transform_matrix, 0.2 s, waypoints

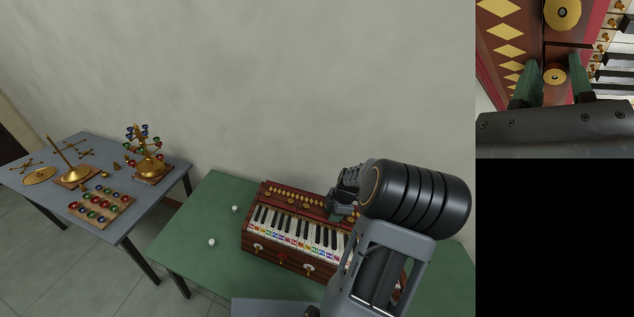R 451 -186 190, 0 0 -100, -100 8 0, 34. Base. Camera 26 171 792, 78 4 -62, 5 -100 0
matrix: -0.083 -0.997 -0.003 0.451 -0.997 0.083 -0.001 -0.186 0.001 0.003 -1.000 0.190; gripper: 0.034
base: 0.000 0.000 0.000

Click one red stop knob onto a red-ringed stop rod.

matrix: -0.080 -0.997 -0.003 0.452 -0.997 0.080 -0.001 -0.189 0.001 0.003 -1.000 0.201
